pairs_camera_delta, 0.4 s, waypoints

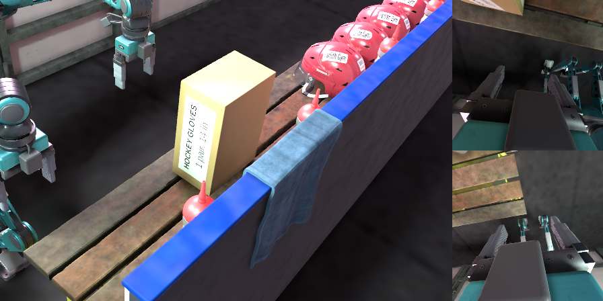R -386 72 938, -14 73 67, -60 47 -64, 94. L -248 -203 1318, -14 73 67, -60 47 -65, 94. Camera 1577, 14 -73 -67

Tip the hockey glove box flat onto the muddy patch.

R: position x=+0 y=+0 z=+0 | L: position x=+19 y=+58 z=+2 rotation rx=-2.3 ry=+7.0 rz=-24.0
